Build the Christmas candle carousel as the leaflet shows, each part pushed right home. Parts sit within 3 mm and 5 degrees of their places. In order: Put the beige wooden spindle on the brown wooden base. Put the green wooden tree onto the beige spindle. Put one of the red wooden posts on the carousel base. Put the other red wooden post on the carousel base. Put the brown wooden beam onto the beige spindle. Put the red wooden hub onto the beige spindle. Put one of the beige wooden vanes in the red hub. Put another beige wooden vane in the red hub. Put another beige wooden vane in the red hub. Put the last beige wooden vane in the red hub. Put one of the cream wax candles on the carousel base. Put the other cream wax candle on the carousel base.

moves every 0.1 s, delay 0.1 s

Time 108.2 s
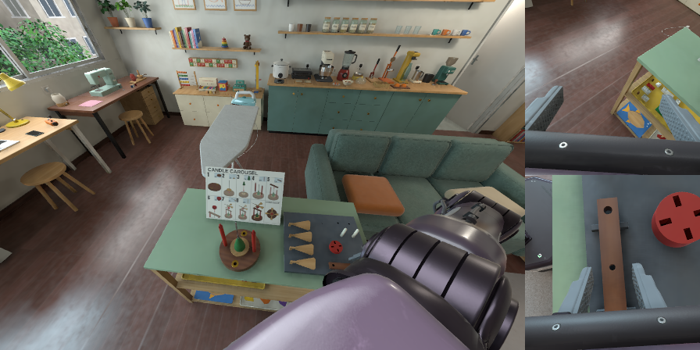C543 R601708322450587504508500600044e611578297 L395632213455556570578487561110e398527159 E466543

R499508500
hold
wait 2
R502502501500500500460
R501502501500500500460
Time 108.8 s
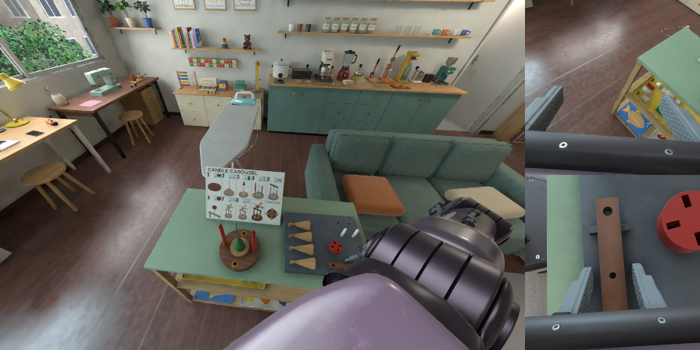C543 R600710322450587504508500600044e610579297 L395632213455556570578487561110e398527159 E466543

R501502500500500500460
hold
R502502500500500501467
hold
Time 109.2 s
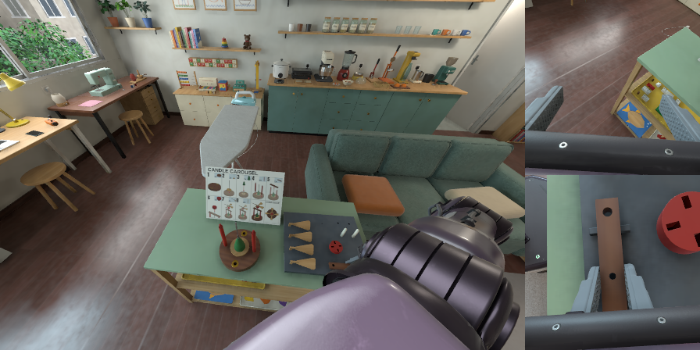C543 R600710322450587503508500600025e610579297 L395632213455556570578487561110e398527159 E466543

R502498501
R502489501
R501479500
R497470498500500500500
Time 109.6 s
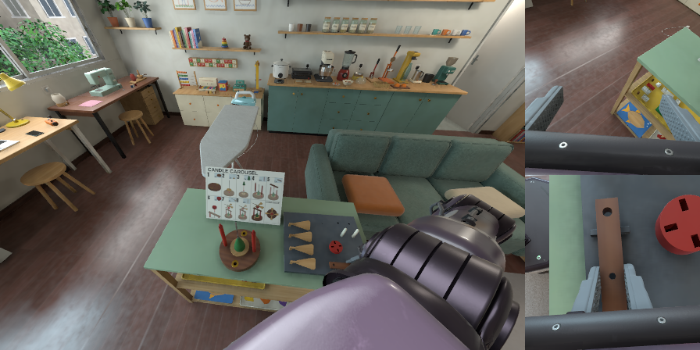C543 R600706322450587504508500600025e612573299 L395632213455556570578487561110e398528159 E466543

R486468495
R470472490500501501500
R459476487
R454479489500501500500
